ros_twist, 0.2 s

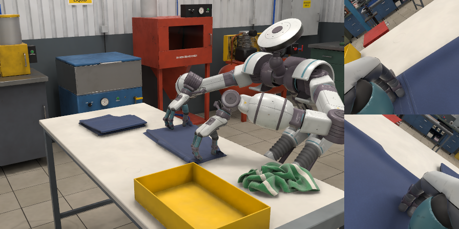R 711 -179 23, 0 0 -100, 100 1 0, 59, tips 22 18 153, 30 98 155, 6 98 154. L 831 229 28, 0 -1 -100, -100 0 0, 61, tips 21 -18 153, 30 -99 155, 6 -99 155. Base. Camera 1753 1448 658, -50 -81 -29, -85 53 -1

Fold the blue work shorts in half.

right_twist: {linear: {x: -0.016, y: -0.003, z: 0.000}, angular: {x: 0.00, y: 0.00, z: 0.00}}
right_gripper: {position: 0.091}
right_thumb: {thumb_x: 0.000, thumb_y: -0.060, thumb_z: -0.005}
right_index: {index_x: 0.002, index_y: 0.057, index_z: -0.005}
right_middle: {middle_x: 0.000, middle_y: 0.060, middle_z: -0.001}
left_twist: {linear: {x: -0.016, y: -0.002, z: -0.001}, angular: {x: 0.00, y: 0.00, z: 0.00}}
left_gripper: {position: 0.087}
left_thumb: {thumb_x: 0.000, thumb_y: 0.056, thumb_z: -0.002}
left_index: {index_x: 0.000, index_y: -0.047, index_z: -0.002}
left_middle: {middle_x: 0.000, middle_y: -0.053, middle_z: -0.003}
cmd_vel: {linear: {x: 0.000, y: 0.000}, angular: {z: 0.00}}
